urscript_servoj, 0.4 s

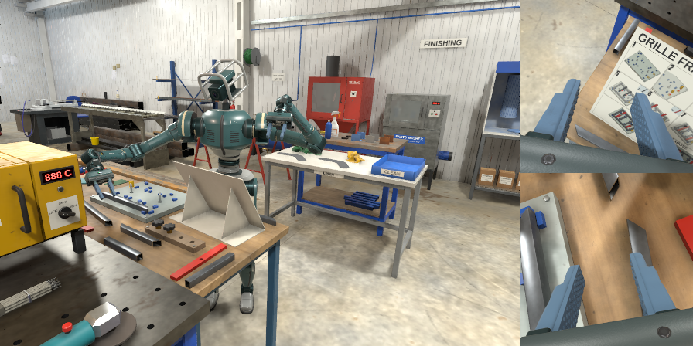R joints 30 57 -10 70 -87 82 -65, 522 -455 109, 40 54 -74, 80 -60 0, 44. L joints 64 62 -21 123 -109 93 34, 473 290 395, 77 -16 -62, -20 -98 1, 49. Torso joints 434. Base. Camera 1812 317 619, -96 -6 -28, -7 100 2
servoj([0.5192, 1.0006, -0.1690, 1.2138, -1.5189, 1.4287, -1.1271]) # right
rq_move(152) # right
servoj([1.1234, 1.0882, -0.3726, 2.1536, -1.8985, 1.6281, 0.5921]) # left
rq_move(141) # left
set_torso([0.434])
set_base([0.000, 0.000, 0.0000])

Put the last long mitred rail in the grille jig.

servoj([0.7552, 0.8893, -0.3035, 0.9793, -1.6463, 1.4226, -1.1633]) # right
servoj([1.1230, 1.0884, -0.3719, 2.1536, -1.8975, 1.6277, 0.5917]) # left
set_base([0.000, 0.000, 0.0002])
